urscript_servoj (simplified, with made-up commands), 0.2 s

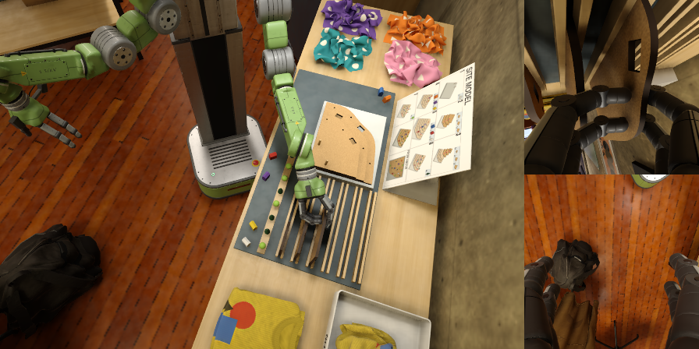R joints 62 -21 88 50 109 161 -11, 268 -549 222, 0 0 -100, 54 84 0, 126, tips 18 -74 147, 18 74 147, -18 74 147, -18 -74 147. L joints -5 10 19 64 5 -43 -93, 733 155 94, 83 -1 -56, 22 93 30, 0, tips 18 27 144, 18 11 128, -18 11 128, -18 26 147. Torso joints 790. Base. Camera 943 -100 1028, -41 14 -90, 29 96 1
right: servoj([1.0822, -0.3596, 1.5296, 0.8753, 1.8987, 2.8021, -0.1867])
right: rq_move(0)
right: set_thumb([0.018, -0.074, 0.147])
right: set_index([0.018, 0.074, 0.147])
right: set_middle([-0.018, 0.074, 0.147])
right: set_ring([-0.018, -0.074, 0.147])
left: servoj([-0.0881, 0.1682, 0.3295, 1.1125, 0.0863, -0.7442, -1.6239])
left: rq_move(255)
left: set_thumb([0.018, 0.027, 0.144])
left: set_index([0.018, 0.011, 0.128])
left: set_middle([-0.018, 0.011, 0.128])
left: set_ring([-0.018, 0.026, 0.147])
set_torso([0.790])
set_base([0.000, 0.000, 0.0000])

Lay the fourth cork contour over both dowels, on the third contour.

right: servoj([1.0821, -0.3576, 1.5286, 0.8739, 1.8987, 2.8020, -0.1866])
left: servoj([-0.0880, 0.1693, 0.3298, 1.1105, 0.0954, -0.7467, -1.6233])
left: set_thumb([0.018, 0.008, 0.137])
left: set_index([0.018, 0.017, 0.123])
left: set_middle([-0.018, 0.017, 0.122])
left: set_ring([-0.018, 0.013, 0.144])
